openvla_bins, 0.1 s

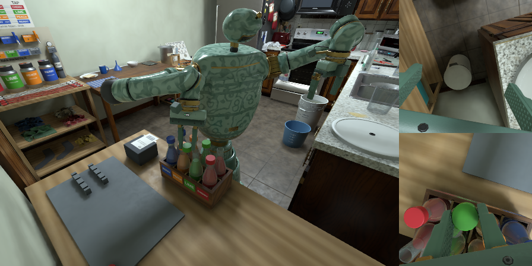R -41 42 621, -6 97 23, -99 -10 14, 32. L 471 -151 711, 0 83 55, 93 -20 31, 110. Base. Camera 615, 0 -83 -55

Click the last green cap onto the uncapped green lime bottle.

134 121 131 128 128 128 51 128 128 128 128 128 128 255 128 128 128
